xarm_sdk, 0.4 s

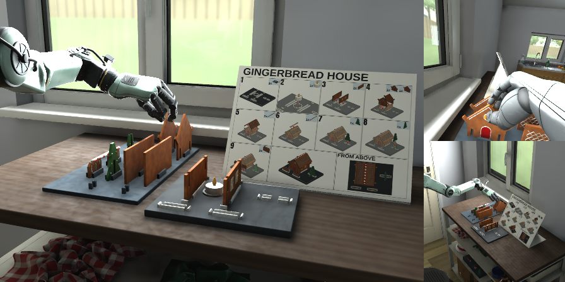R 824 -71 124, 49 -34 -80, -15 -94 30, 15, tips 19 39 149, 31 73 150, 8 73 150, -13 49 80. Base. Camera -195 -501 351, 93 27 -26, 28 -96 2
arm.set_servo_cartesian([824.1, -70.6, 124.1, 159.2, -30.8, 2.0])
arm.set_gripper_position(112)
arm.move_thumb(19.4, 39.0, 148.7)
arm.move_index(30.6, 73.3, 150.1)
arm.move_middle(7.9, 73.3, 149.7)
arm.move_ring(-13.3, 48.6, 79.5)
base.move(0.0, 0.0, 0.0)

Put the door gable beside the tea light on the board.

arm.set_servo_cartesian([832.0, -70.0, 111.0, 159.3, -30.9, 2.0])
arm.set_gripper_position(115)
arm.move_thumb(19.9, 38.9, 148.2)
arm.move_index(30.6, 72.5, 150.3)
arm.move_ring(-13.3, 48.6, 79.6)
base.move(0.2, 0.0, 0.0)
